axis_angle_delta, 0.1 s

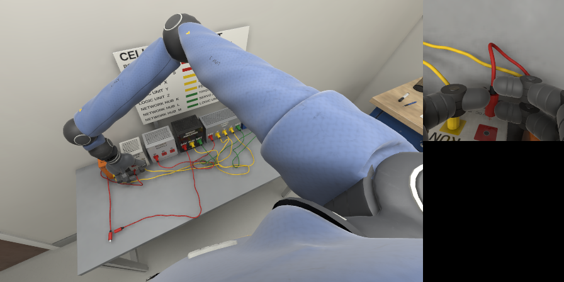R 652 115 49, 4 -16 -99, -7 99 -16, 3, tips 0 -15 159, 15 9 160, -15 12 161. Base. Head -26 52. Camera 126 -35 828, 56 -27 -79, -44 -90 0

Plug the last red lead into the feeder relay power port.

position: 0.6 0.0 0.0; rotation: 0.34 -0.73 -0.59 0.8; gripper: 0.0; thumb: 0.0 1.3 -0.8; index: 0.0 -1.0 -0.6; middle: 0.0 -1.2 -0.7
base: 0.0 0.0 0.0
head: -0.1 0.0
